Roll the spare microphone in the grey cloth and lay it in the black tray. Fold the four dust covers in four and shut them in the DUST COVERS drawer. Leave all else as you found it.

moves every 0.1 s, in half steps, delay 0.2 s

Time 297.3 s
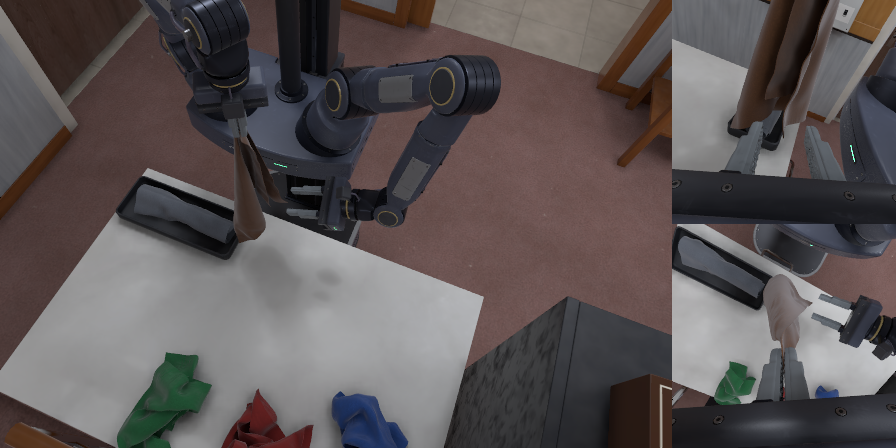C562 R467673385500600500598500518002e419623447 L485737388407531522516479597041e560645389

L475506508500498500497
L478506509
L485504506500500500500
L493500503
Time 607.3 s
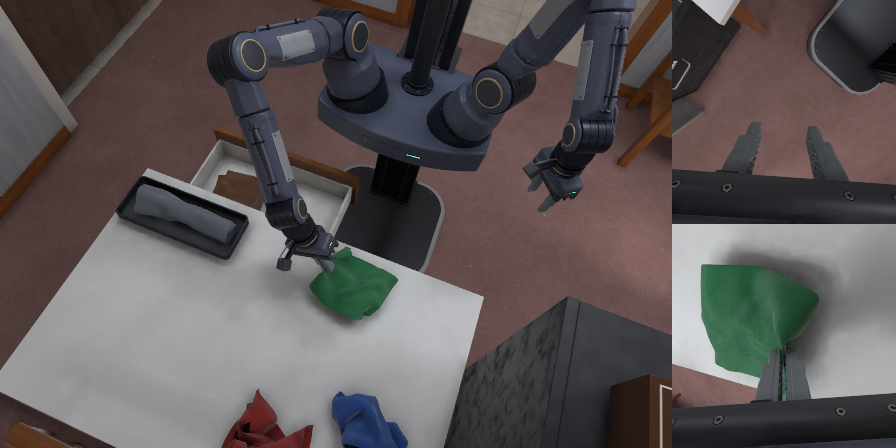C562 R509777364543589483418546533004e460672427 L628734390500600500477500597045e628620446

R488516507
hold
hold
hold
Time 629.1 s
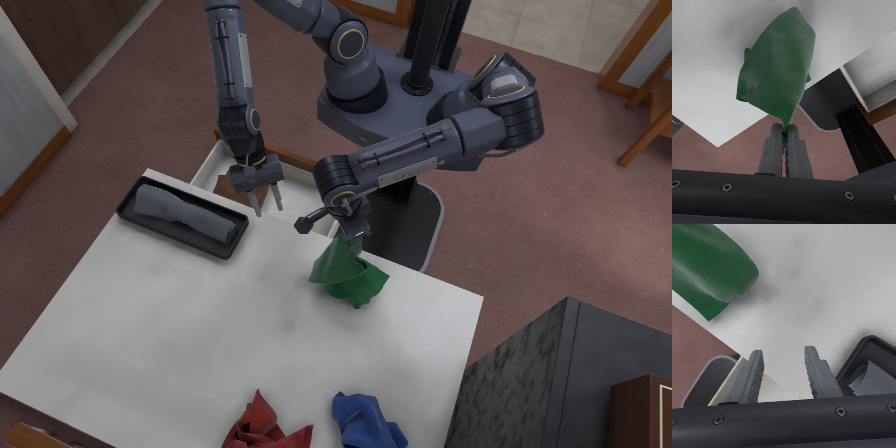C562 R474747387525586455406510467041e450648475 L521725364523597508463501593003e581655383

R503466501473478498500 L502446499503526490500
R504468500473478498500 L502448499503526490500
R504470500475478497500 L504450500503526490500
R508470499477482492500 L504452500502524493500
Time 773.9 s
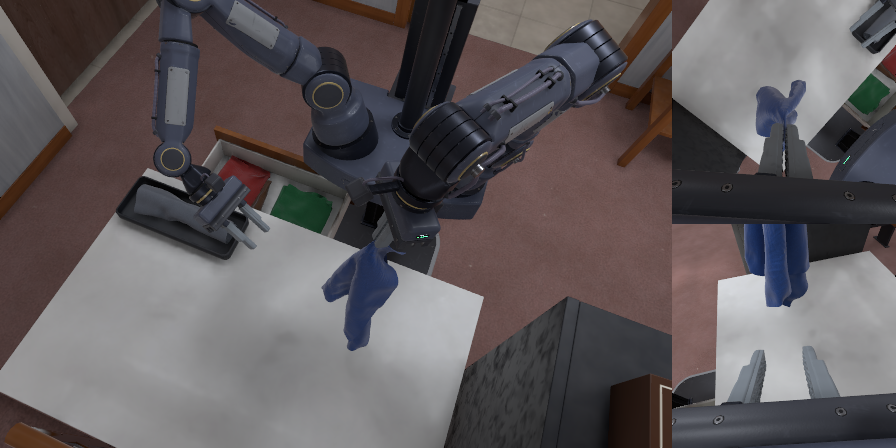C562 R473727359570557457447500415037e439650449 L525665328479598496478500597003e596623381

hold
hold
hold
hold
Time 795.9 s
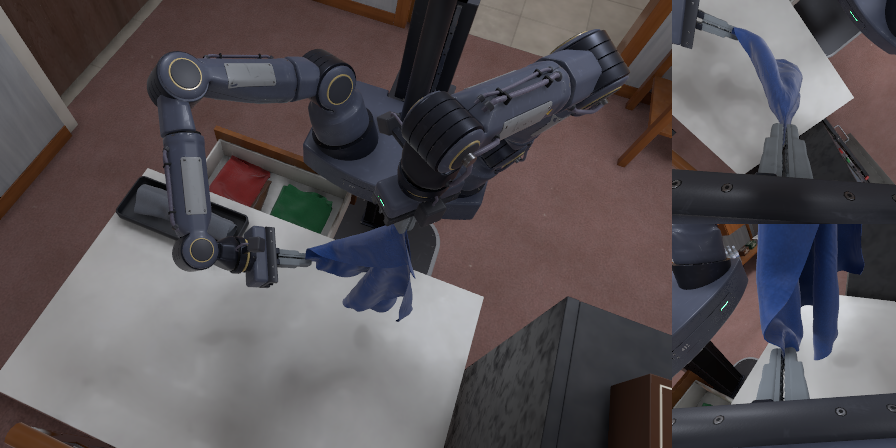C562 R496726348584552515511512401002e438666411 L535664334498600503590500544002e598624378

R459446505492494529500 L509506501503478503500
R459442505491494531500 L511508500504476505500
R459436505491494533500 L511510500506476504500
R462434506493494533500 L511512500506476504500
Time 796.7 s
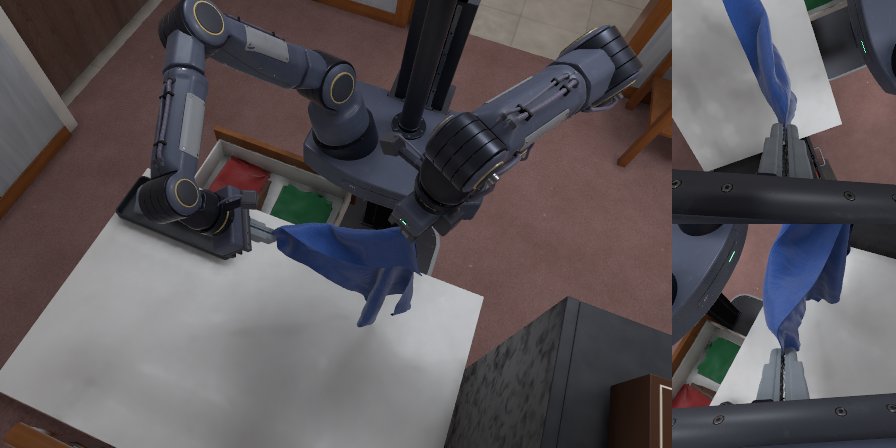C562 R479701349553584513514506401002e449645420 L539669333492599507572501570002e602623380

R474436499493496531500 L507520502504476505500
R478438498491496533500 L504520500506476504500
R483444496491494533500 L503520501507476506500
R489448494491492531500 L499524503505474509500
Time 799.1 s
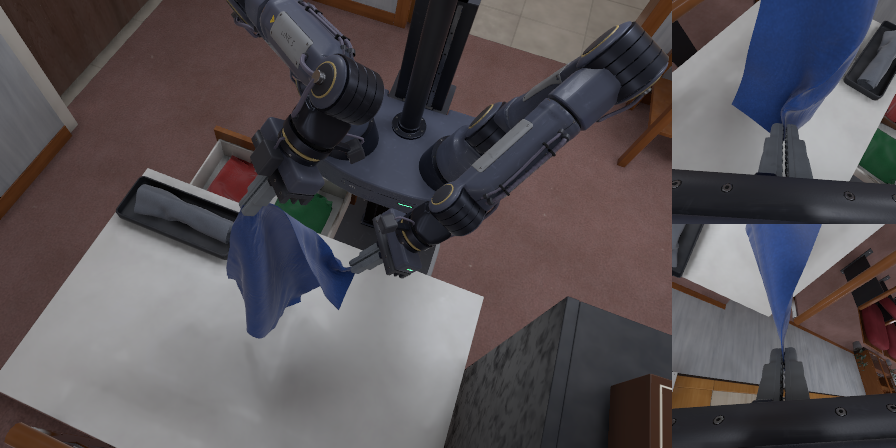C562 R477653334440575472541499409002e478627418 L517712336432572484479502598003e610624380

R515484490490494523500 L442538501495482521500
R517488489490492523500 L440538500495482521500
R515490490491492521500 L442532501495484521500e489586388
R509494496494496513500 L462518502498488516500
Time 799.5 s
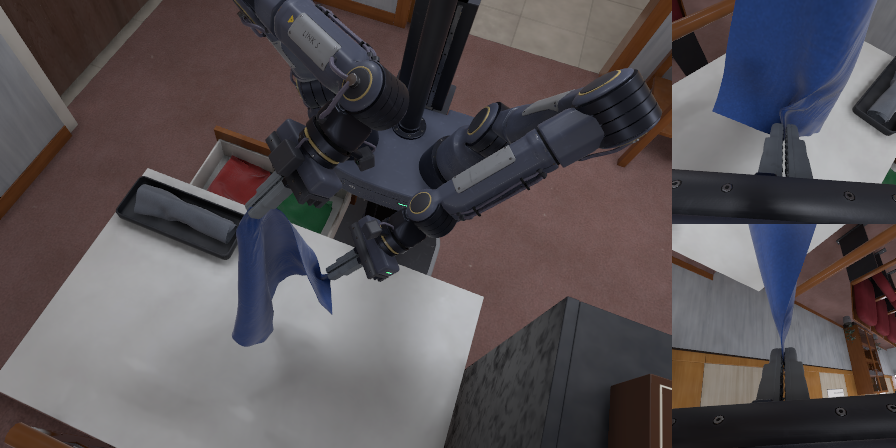C562 R479650331430562464545500411002e481626418 L505721336425561473467501595003e608634361

hold
hold
hold
hold
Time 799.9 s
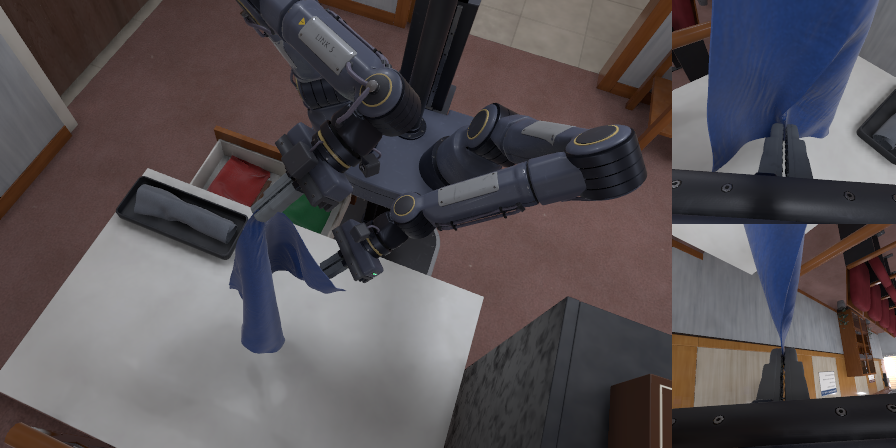C562 R481650330428557461547500412002e481626418 L501723336423556469462500593003e607642352

hold
L499498503
R499500503 L497498503
hold
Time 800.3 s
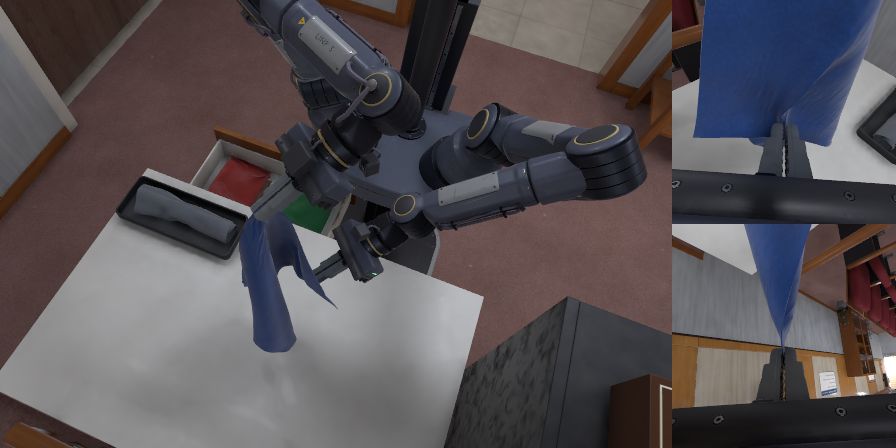C562 R480650330428557462547500412002e481626418 L500723336423556469462500593003e607642352

hold
hold
hold
hold
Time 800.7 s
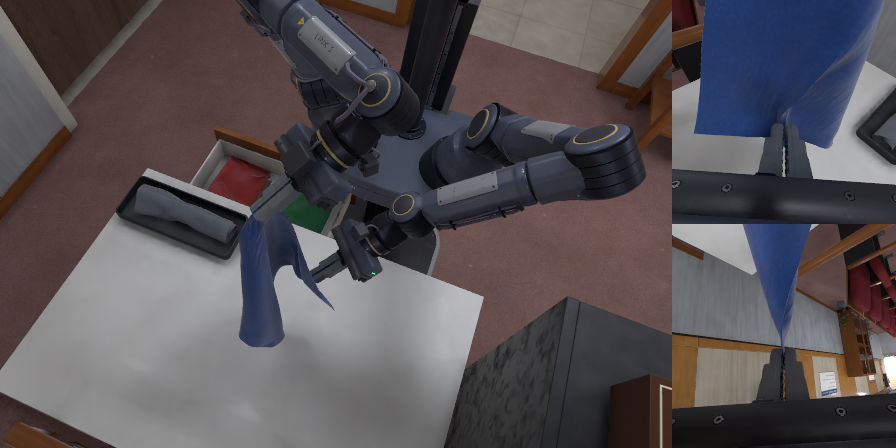C562 R480650330428557462547500412002e481626418 L500723336423556469462500593003e607642352

hold
hold
hold
hold
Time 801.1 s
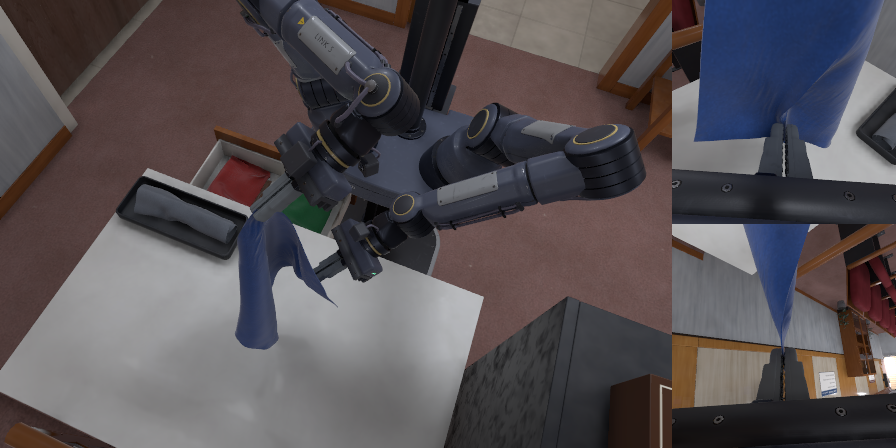C562 R480650330428557462547500412002e481626418 L500723336423556469462500593003e607642352

hold
hold
hold
hold
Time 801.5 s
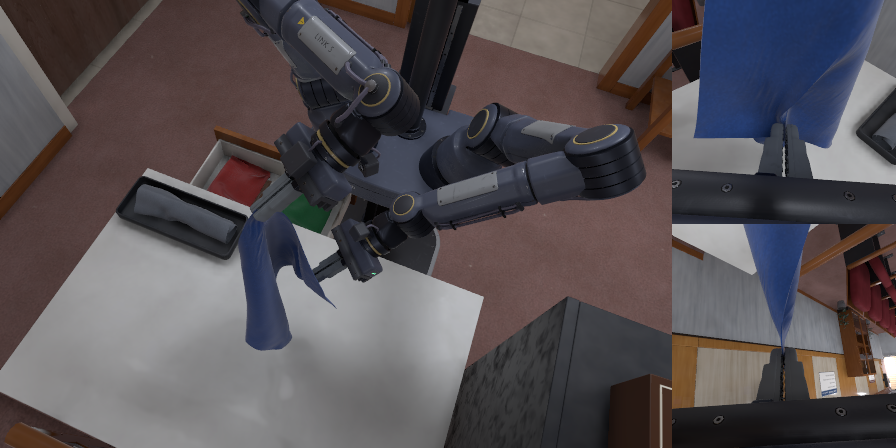C562 R480650330428557462547500412002e481626418 L500723336423556469462500593003e607642352

hold
hold
hold
hold
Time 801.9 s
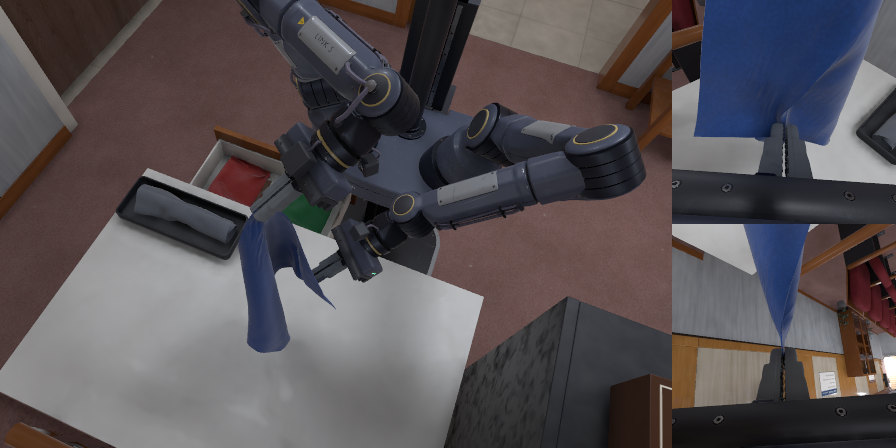C562 R480650330428557462547500412002e481626418 L500723336423556469462500593003e607642352

hold
hold
hold
hold
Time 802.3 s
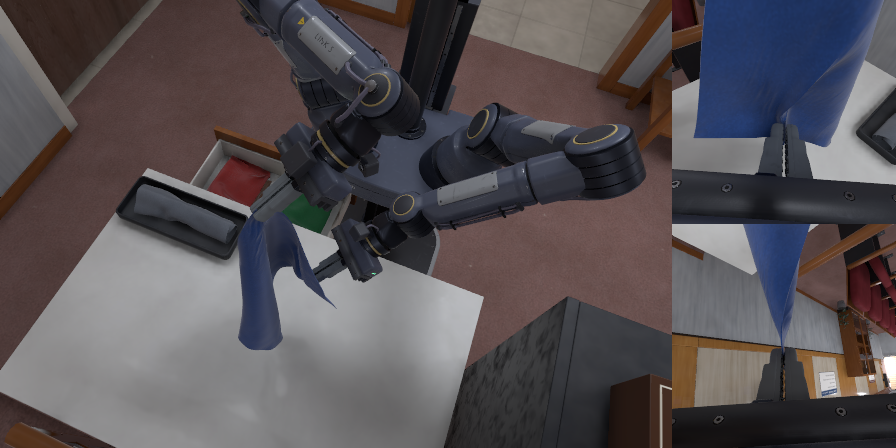C562 R480650330428557462547500412002e481626418 L500723336423556469462500593003e607642352

hold
hold
hold
hold
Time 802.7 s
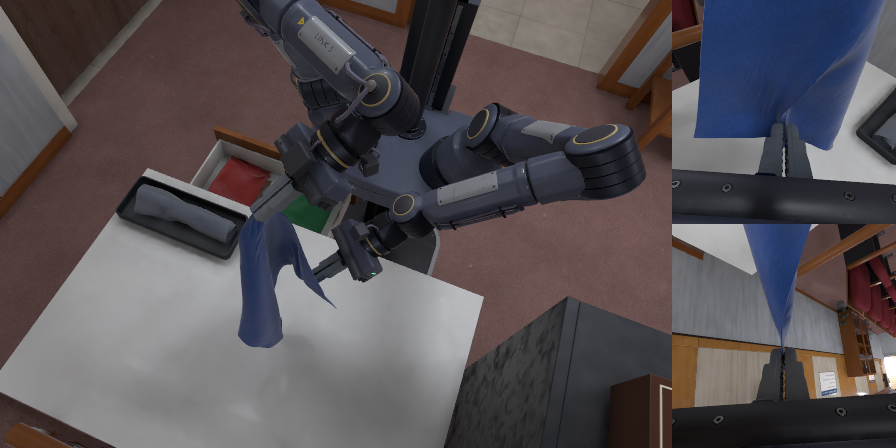C562 R480650330428557462547500412002e481626418 L500723336423556469462500593003e607642352

hold
hold
hold
hold
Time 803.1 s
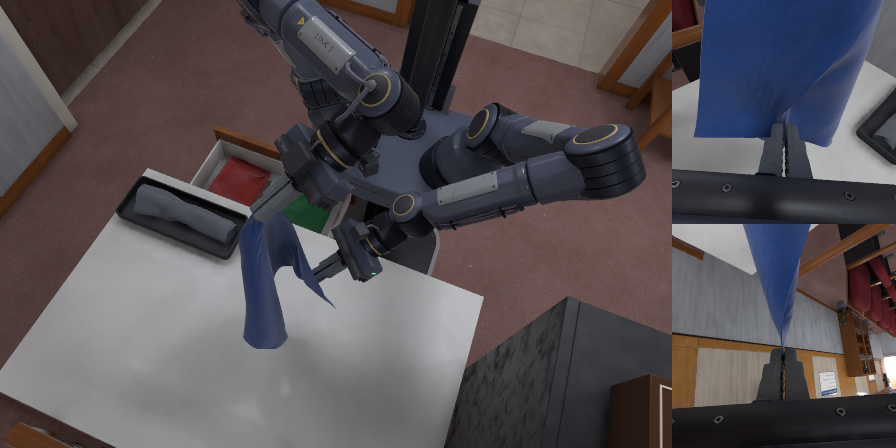C562 R480650330428557462547500412002e481626418 L500723336423556469462500593003e607642352

hold
hold
hold
hold
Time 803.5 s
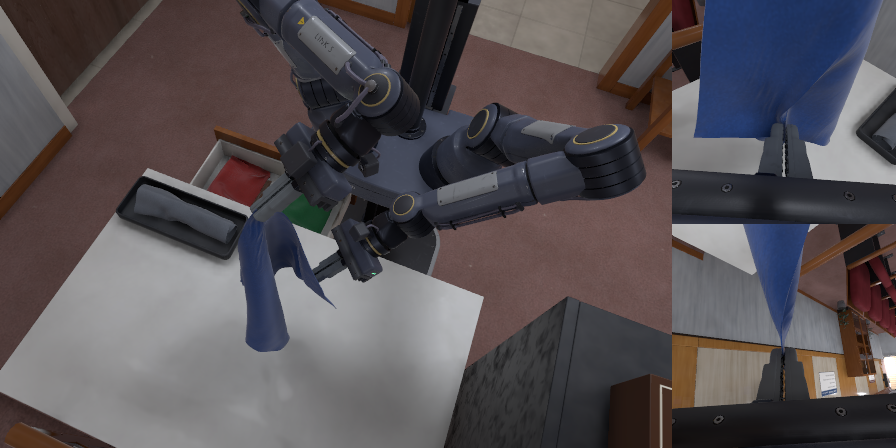C562 R480650330428557462547500412002e481626418 L500723336423556469462500593003e607642352

hold
hold
hold
hold
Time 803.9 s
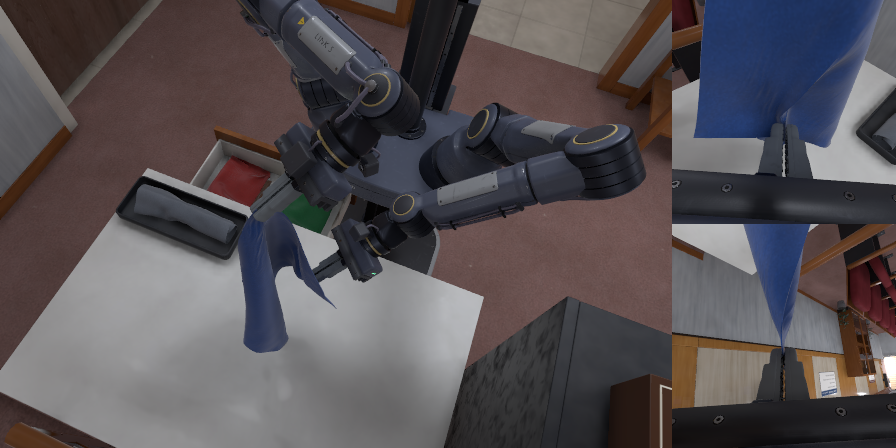C562 R480650330428557462547500412002e481626418 L500723336423556469462500593003e607642352

hold
hold
hold
hold
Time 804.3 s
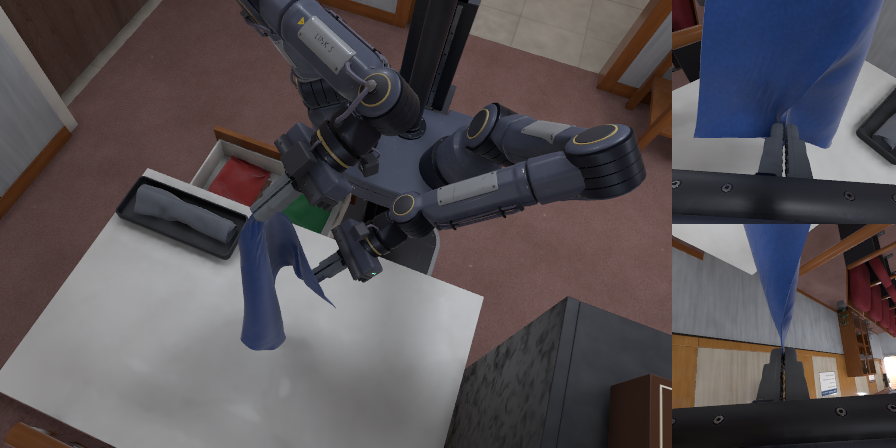C562 R480650330428557462547500412002e481626418 L500723336423556469462500593003e607642352

hold
L501500502500500500506
L501500502500500500514
hold
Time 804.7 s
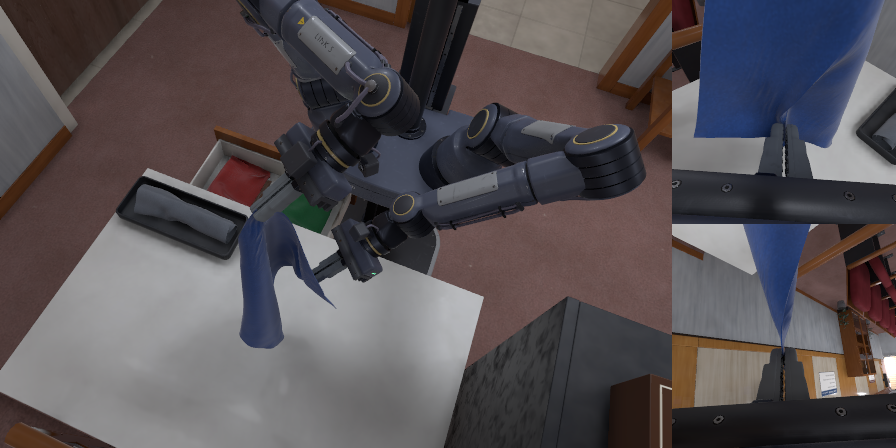C562 R480650330428557462547500412002e481626418 L500723336423556469462500593003e607642352

L501496502499500498518
L506492504
L512488508500500500509
L522482513
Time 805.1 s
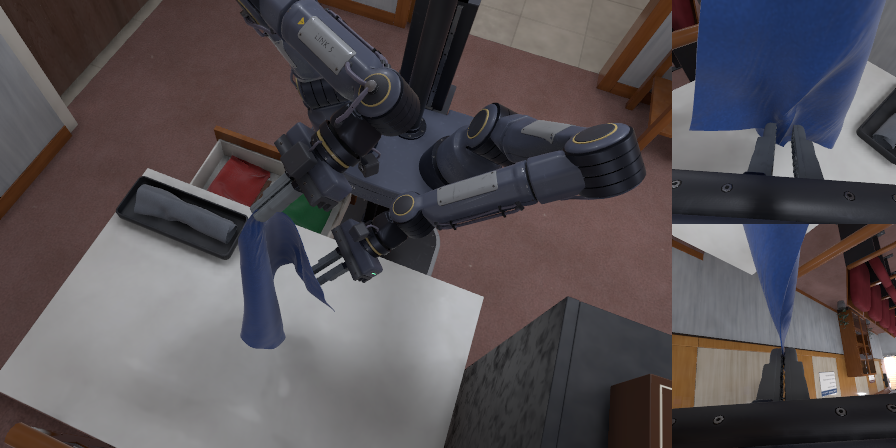C562 R480650330428557462547500412002e481626418 L500723336423556469462500593021e607641353

L529476514500500500503
L535474514
L537476518
L539480517499506503500
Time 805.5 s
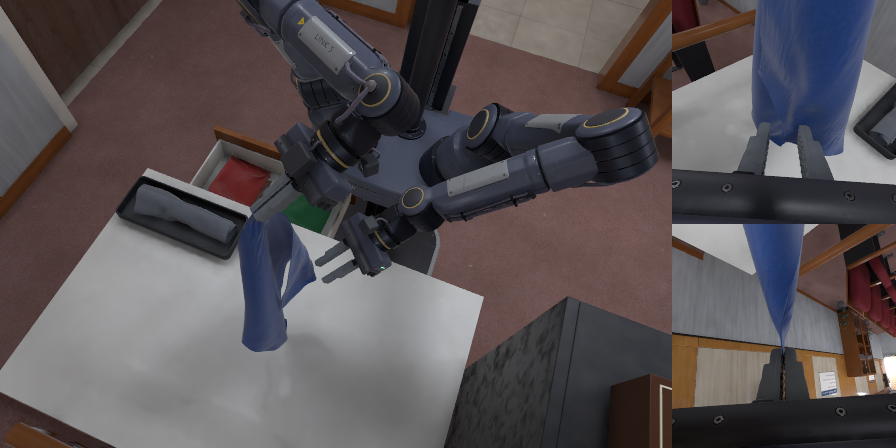C562 R480650330428557462547500412002e481626418 L506719338423556469462500593027e612637359

L541482518498512505504
L546484514498516507500
L548484514498518507500
L549488509498518507500
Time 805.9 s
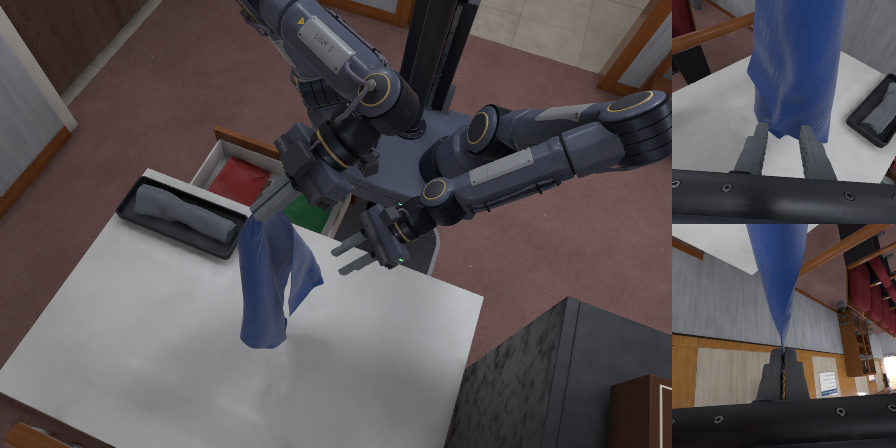C562 R480650330428557462547500412002e481626418 L514715341420554474469500595031e624637363

L545492504498518505500
L539498496498518505500
L535500486498518507503
L533502481500518506500
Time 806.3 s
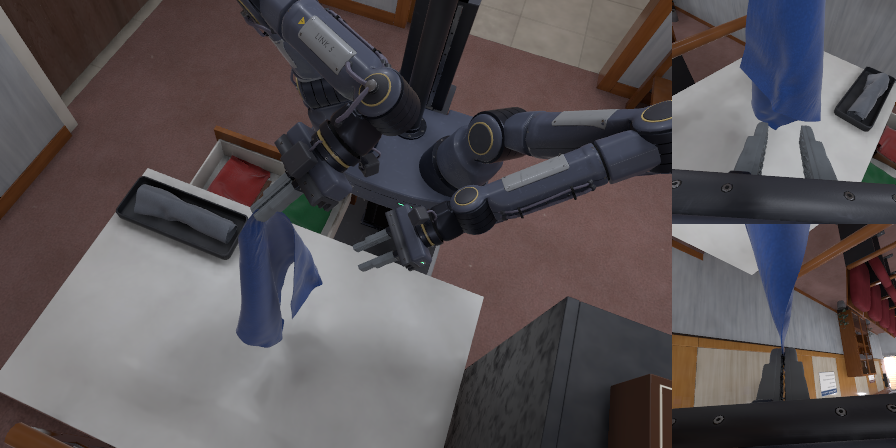C562 R480650330428557461547500412002e481626418 L524714342415550484481500598031e640644364

L531502475500520504500
L527506470500520504500
L527510464500520504500
L525514458500520504500
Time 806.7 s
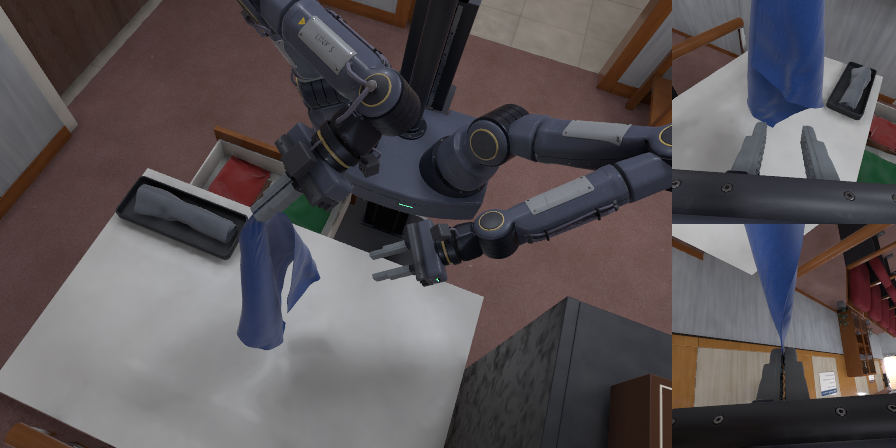C562 R480650330428557462547500412002e481626418 L530714337412547495495500600034e650656362

L521514455500518504500e511548474
L512510470500512504500e504530481
Le499508492
hold
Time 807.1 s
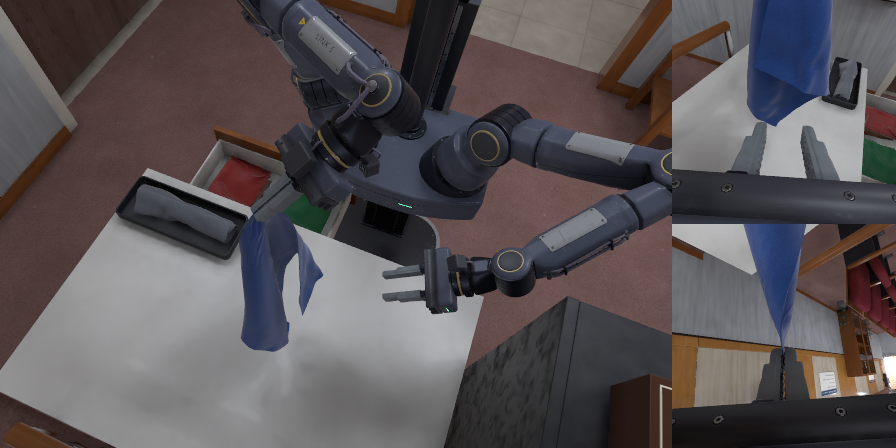C562 R481650330428557462547500412002e481626418 L535717328410544506507500600034e653665358

hold
hold
hold
hold
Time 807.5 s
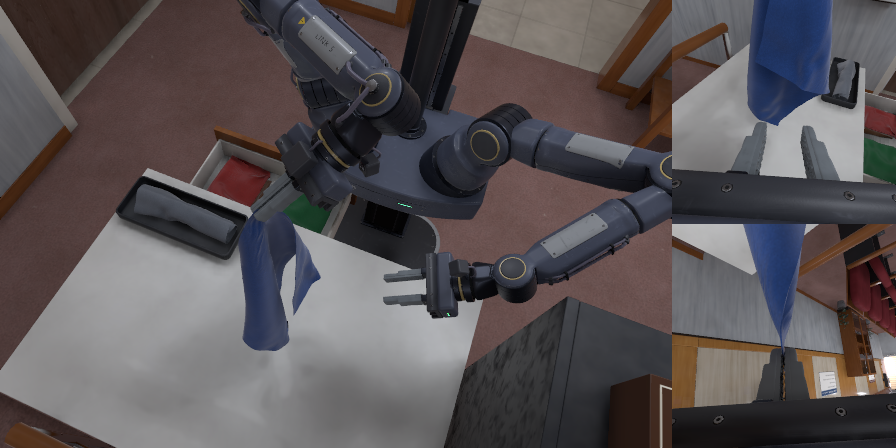C562 R480650330428557462547500412002e481626418 L535717328410544506507500600034e653665357

L499496503
hold
hold
hold
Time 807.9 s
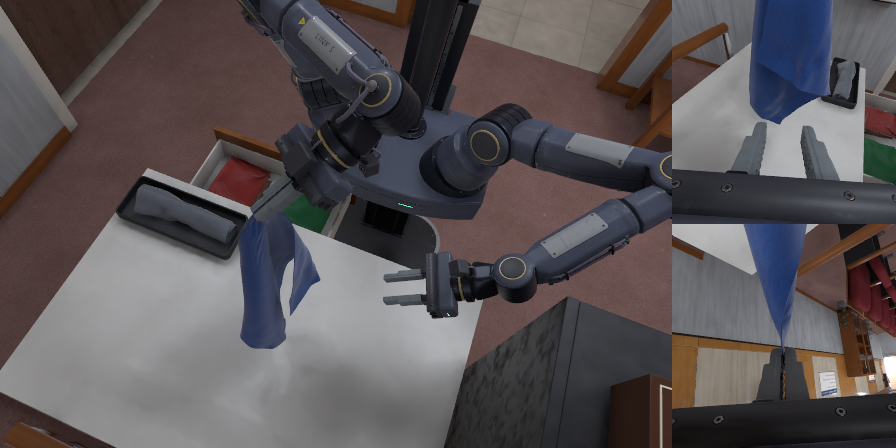C562 R480650330428557462547500412002e481626418 L534717328410544506507500600034e653665358

hold
hold
hold
hold
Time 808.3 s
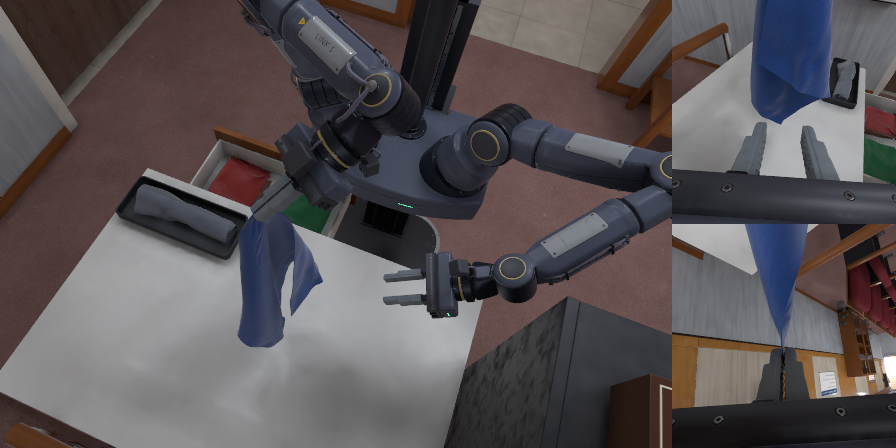C562 R480650330428557462547500412002e481626418 L534717328410544506507500600034e653665358

hold
hold
hold
hold
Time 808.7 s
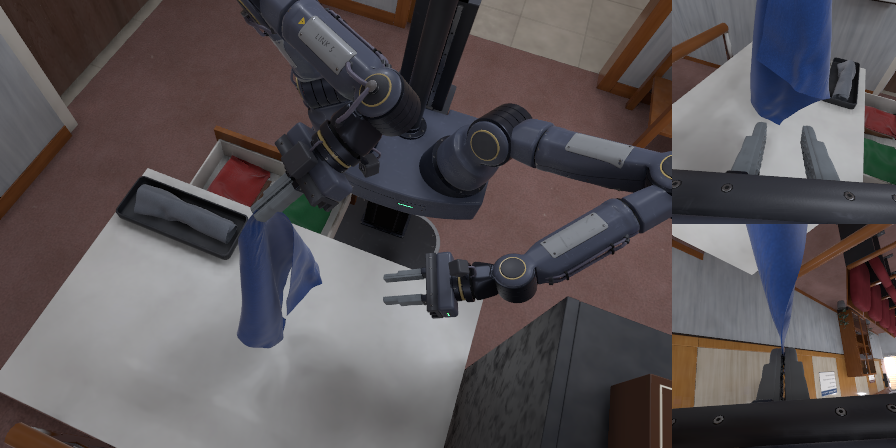C562 R480650330428557462547500412002e481626418 L534717328410544506507500600034e653665358

hold
hold
hold
hold
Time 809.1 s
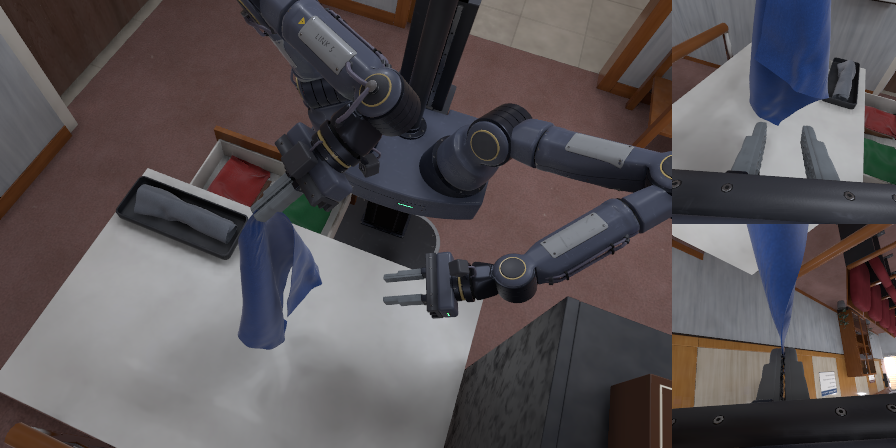C562 R480650330428557462547500412002e481626418 L534717328410544506507500600034e653665358

hold
hold
hold
hold
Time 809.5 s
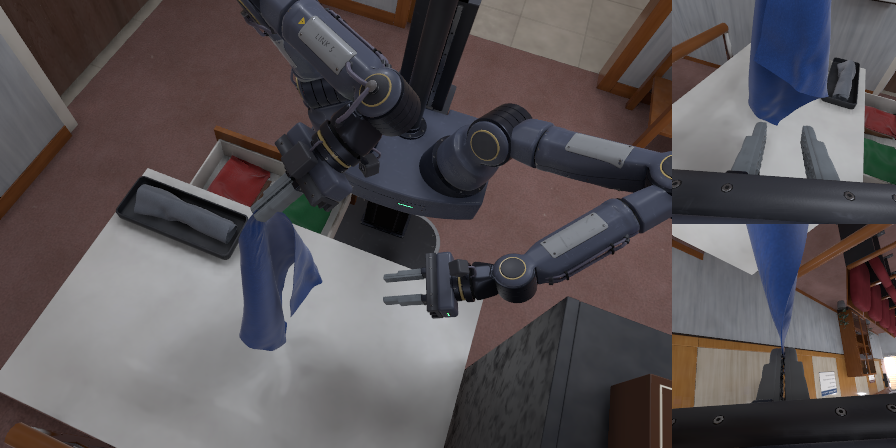C562 R480650330428557462547500412002e481626418 L534717328410544506507500600034e653665358

hold
hold
hold
hold
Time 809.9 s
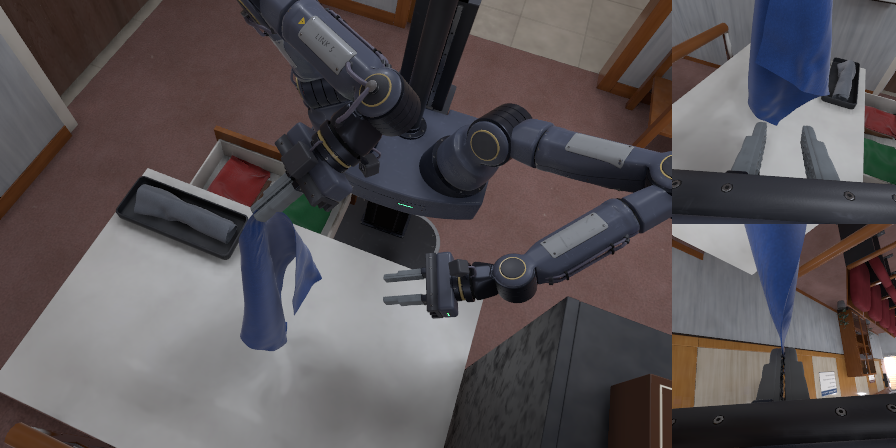C562 R480650330428557462547500412002e481626418 L534717328410544506507500600034e653665358

hold
hold
hold
hold
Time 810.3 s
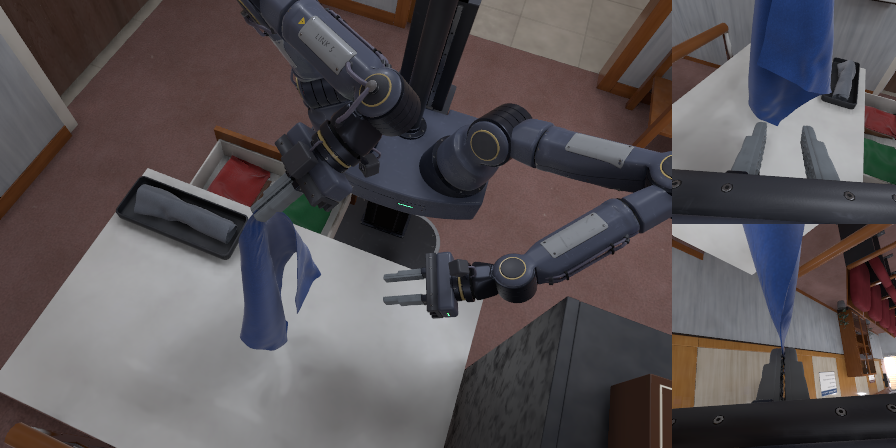C562 R480650330428557462547500412002e481626418 L534717328410544506507500600034e653665358

hold
hold
hold
hold
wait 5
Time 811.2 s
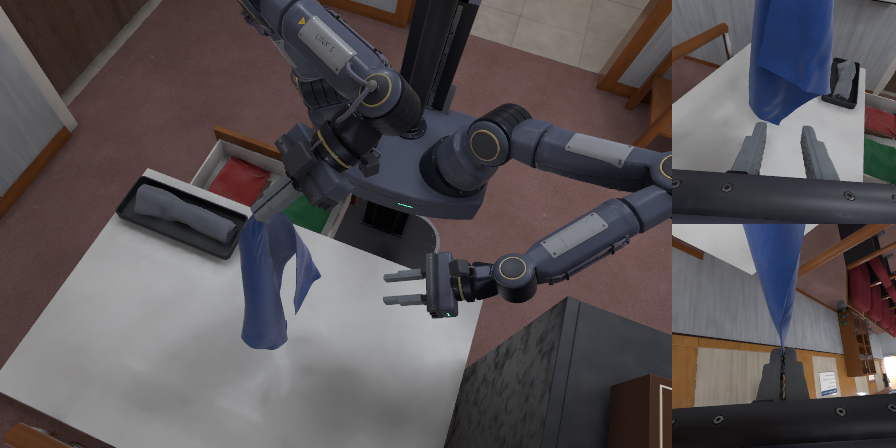C562 R480650330428557462547500412002e481626418 L534717328410544506507500600034e653665358

hold
hold
hold
hold
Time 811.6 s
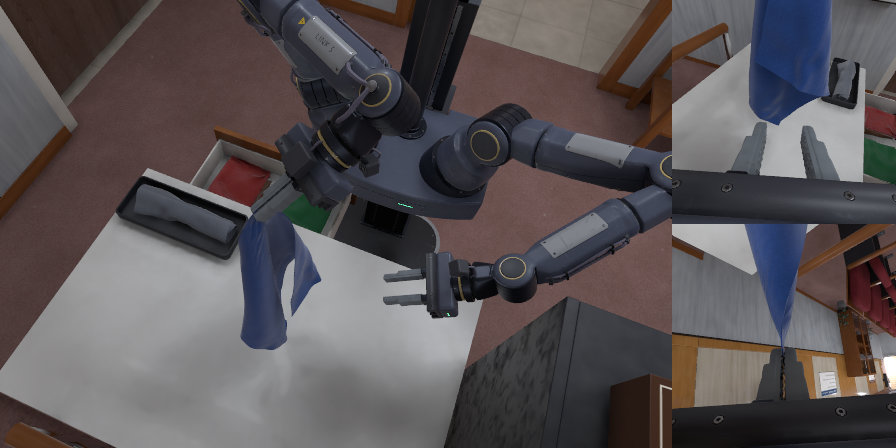C562 R480650330428557462547500412002e481626418 L534717328410544506507500600034e653665358

hold
hold
hold
hold
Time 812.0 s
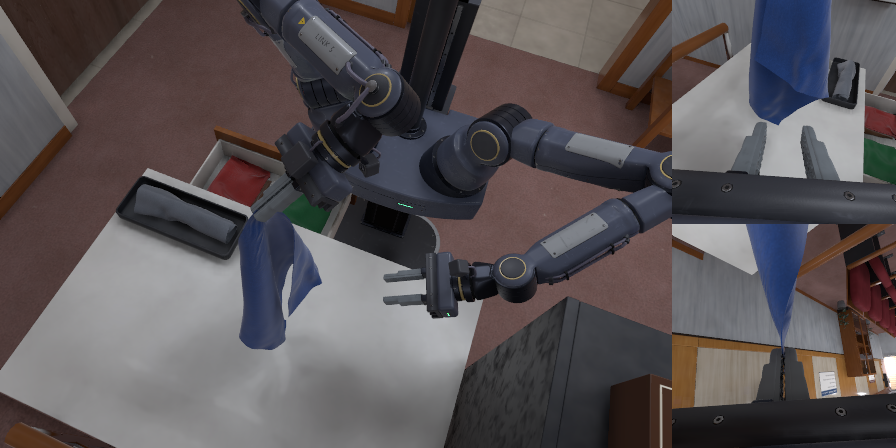C562 R480650330428557462547500412002e481626418 L534717328410544506507500600034e653665358

R500498504500490500500 L495498504500502500500
R500498504500480500500 L493498503500506500500
R498498505498476501500 L491496504500508500500
R497498503500474500500 L491496504501506502497
R499498503500476500500 L491498504501506502497
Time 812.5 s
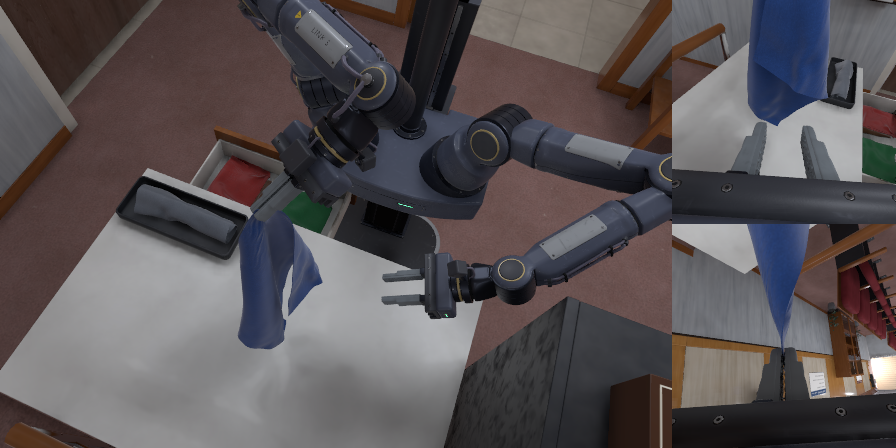C562 R480650330432557454556500417002e479625423 L533717328410543509510500599034e652665356

R500498504500476500500 L492498501501506502497
R501498504500476500500 L492498501501508502500
R500498504500474500500 L493496503501508502500
R500500504499474498500 L493496503500508500500
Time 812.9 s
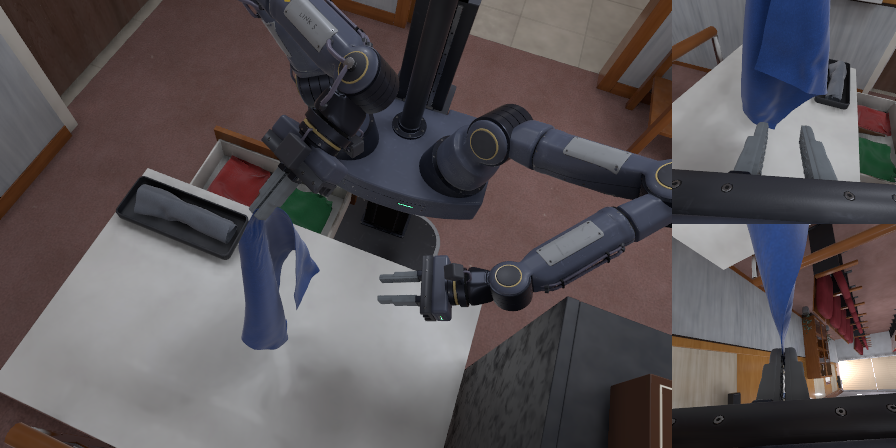C562 R480650330441557443569501428002e476624431 L532717328410542514515499599031e651667354

R500498504499476498500 L493498503500506500500
R500498504500476500500 L492498501501506502500
R501498504500476500500 L493498503501506502500
R500498504500476500500 L493496503501508502500
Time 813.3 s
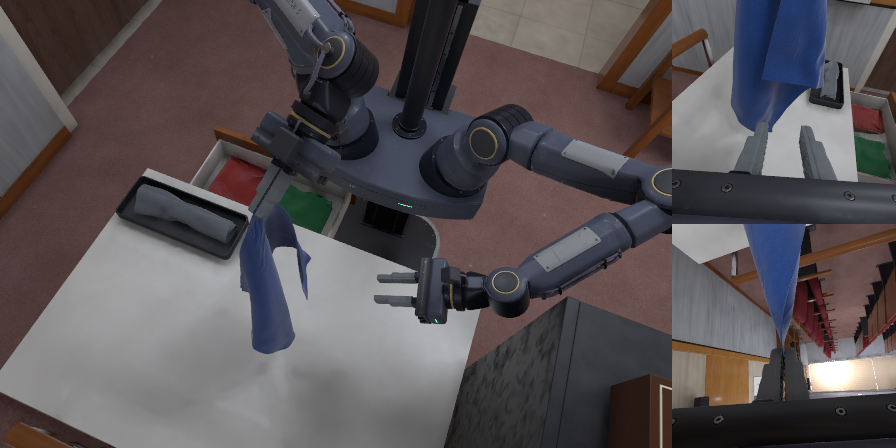C562 R480650330452557434581500441002e475623440 L530716328411541518520499598031e649669351

R500498506500476500500 L493496503499508503500
R500498506500476500500 L492498501499506503500
R502498506500474500500 L491498504500506500500
R500498506500474500500 L493496503500508500500
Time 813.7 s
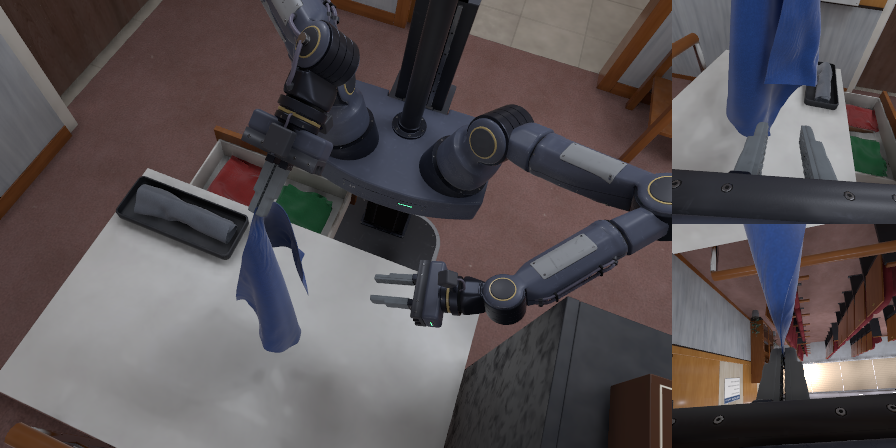C562 R481650331463557427590501456002e475623447 L529716328411540523525500597031e648671349

R500498506499476498500 L493496503501508502500
R500500506499476498500 L492498501501506502500
R502500506500476500500 L492498501501506502500
R502498506500476500500 L493496503501508502500
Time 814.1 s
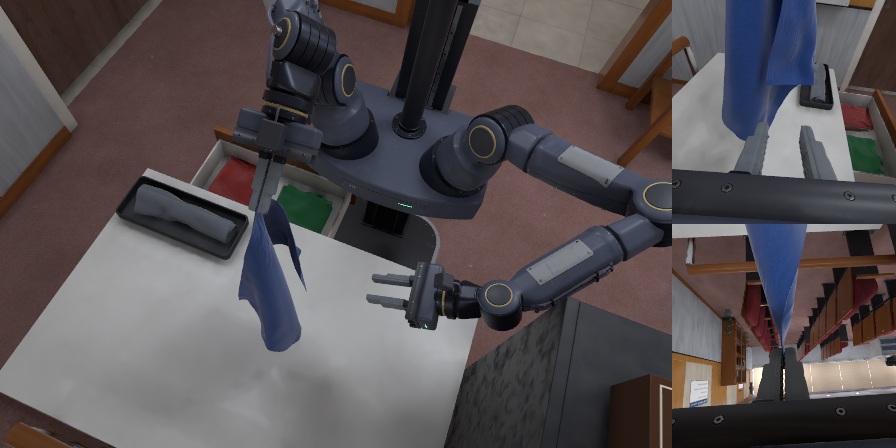C562 R481650331477557421596500472002e477622454 L527716328412539527530499596031e646672347

R500498506500474500500 L493496503501508502500
R500498506500476500500 L493498503500506500500
R500498506500476500500 L493498503500506500500
hold
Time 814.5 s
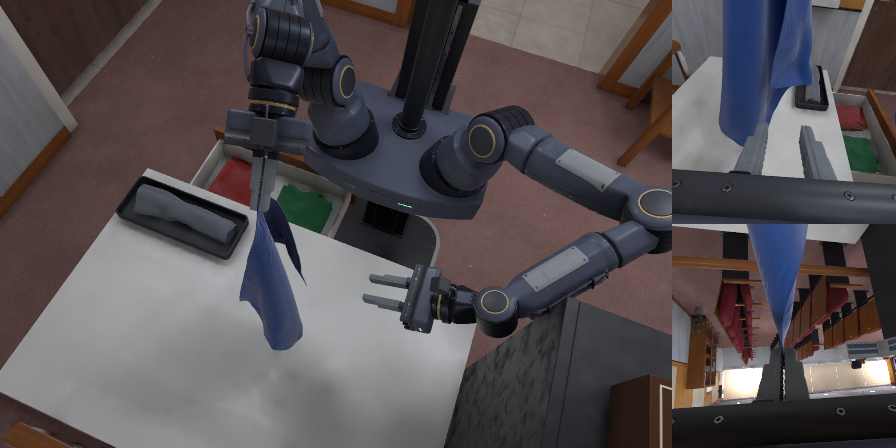C562 R481650332491557419599500489002e478622458 L525715328413538532535499594031e644674345

R501498504500494500500
hold
hold
hold
